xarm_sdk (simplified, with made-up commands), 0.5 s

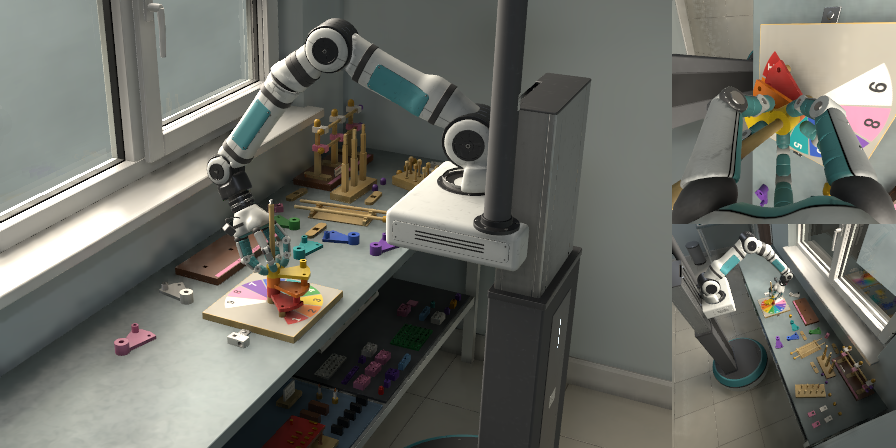R 495 121 839, -53 11 -84, 54 -72 -44, 37, tips 0 -32 146, 19 -8 146, 17 23 146, -12 15 145, -28 -9 146. Base. Camera -569 1856 1865, 42 -81 -41, -89 -46 0
arm.set_servo_cartesian([494.9, 121.1, 839.2, -152.3, 18.9, 46.3])
arm.set_gripper_position(201)
arm.move_thumb(0.0, -31.5, 146.3)
arm.move_index(19.2, -8.1, 145.8)
arm.move_middle(17.5, 23.4, 146.4)
arm.move_ring(-12.4, 15.0, 145.5)
arm.move_little(-27.7, -9.3, 146.3)
base.move(0.0, 0.0, 0.0)

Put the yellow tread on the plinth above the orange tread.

arm.set_servo_cartesian([493.6, 122.0, 838.3, -152.4, 18.9, 46.2])
arm.set_gripper_position(226)
arm.move_thumb(0.0, -35.1, 146.3)
arm.move_index(22.7, -8.7, 146.2)
arm.move_middle(18.0, 24.7, 146.4)
arm.move_ring(-14.5, 18.3, 145.5)
arm.move_little(-28.7, -9.8, 146.3)
